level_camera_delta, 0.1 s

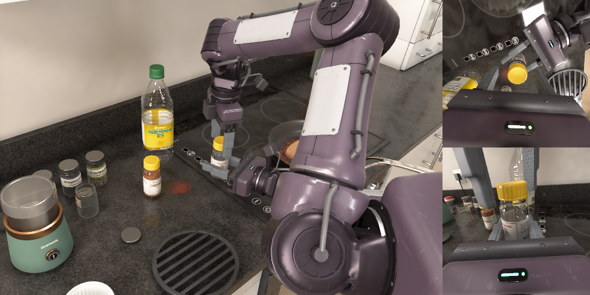R 26 603 798, -87 4 49, 49 0 87, 41. L 42 538 791, 1 100 2, 33 2 -95, 72. Camera 1600, 4 57 82, 100 -8 0

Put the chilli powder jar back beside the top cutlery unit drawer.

R500499500500500500491 L501507501509463493500
